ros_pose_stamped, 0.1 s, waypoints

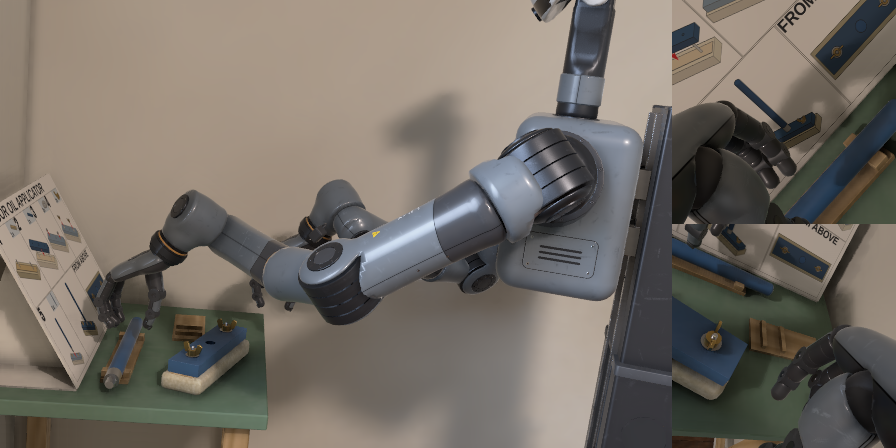R 521 -94 97, -3 0 -100, 99 -10 -3, 22, tips 17 20 123, 26 73 125, 6 44 75, -13 40 67. L 715 81 74, -1 -1 -100, -99 -12 1, 36, tips 17 -21 124, 26 -73 124, 6 -73 124, -15 -74 121. Base. Camera 93 1247 527, 23 -95 -19, -96 -26 11
right_pose: {position: {x: 0.5208, y: -0.0945, z: 0.0967}, orientation: {x: -0.741, y: -0.671, z: 0.012, w: 0.013}}
right_gripper: {position: 0.0217}
right_thumb: {thumb_x: 0.0167, thumb_y: 0.0201, thumb_z: 0.1233}
right_index: {index_x: 0.0259, index_y: 0.0728, index_z: 0.1251}
right_middle: {middle_x: 0.0056, middle_y: 0.0439, middle_z: 0.0748}
right_ring: {ring_x: -0.0131, ring_y: 0.0404, ring_z: 0.0667}
left_pose: {position: {x: 0.7155, y: 0.0807, z: 0.0743}, orientation: {x: 0.750, y: -0.662, z: -0.002, w: 0.007}}
left_gripper: {position: 0.0356}
left_thumb: {thumb_x: 0.0168, thumb_y: -0.0209, thumb_z: 0.1237}
left_index: {index_x: 0.0259, index_y: -0.0728, index_z: 0.1244}
left_middle: {middle_x: 0.0056, middle_y: -0.0731, middle_z: 0.1244}
left_ring: {ring_x: -0.0150, ring_y: -0.0737, ring_z: 0.1213}
base: {forward: 0.0000, left: 0.0000, turn_left: 0.000}

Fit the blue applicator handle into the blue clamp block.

right_pose: {position: {x: 0.5209, y: -0.0937, z: 0.0967}, orientation: {x: -0.739, y: -0.674, z: 0.012, w: 0.013}}
right_gripper: {position: 0.0223}
right_thumb: {thumb_x: 0.0162, thumb_y: 0.0193, thumb_z: 0.1232}
right_index: {index_x: 0.0261, index_y: 0.0727, index_z: 0.1250}
right_middle: {middle_x: 0.0056, middle_y: 0.0440, middle_z: 0.0737}
right_ring: {ring_x: -0.0133, ring_y: 0.0407, ring_z: 0.0659}
left_pose: {position: {x: 0.7237, y: 0.0759, z: 0.0586}, orientation: {x: 0.818, y: -0.575, z: -0.001, w: 0.002}}
left_gripper: {position: 0.0350}
left_thumb: {thumb_x: 0.0168, thumb_y: -0.0206, thumb_z: 0.1238}
left_index: {index_x: 0.0258, index_y: -0.0733, index_z: 0.1245}
left_middle: {middle_x: 0.0056, middle_y: -0.0728, middle_z: 0.1244}
left_ring: {ring_x: -0.0153, ring_y: -0.0735, ring_z: 0.1213}
base: {forward: 0.0001, left: 0.0000, turn_left: 0.000}
